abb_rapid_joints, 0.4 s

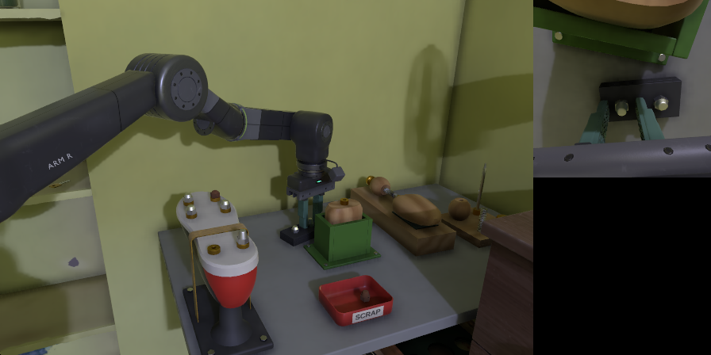R joints 4 85 17 0 77 -75, 822 -113 35, 0 0 -100, -95 33 0, 32. Torso joints 473. Camera 31 -525 479, 77 53 -35, 56 -83 -1
MoveAbsJ [3.6,85.4,17.2,0.1,77.4,-74.6], vmax, fine, tool0;
g_MoveTo 32.3;
Set_torso [473.4];

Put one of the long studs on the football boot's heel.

MoveAbsJ [3.6,85.4,17.1,0.1,77.5,-74.6], vmax, fine, tool0;
g_MoveTo 6.3;
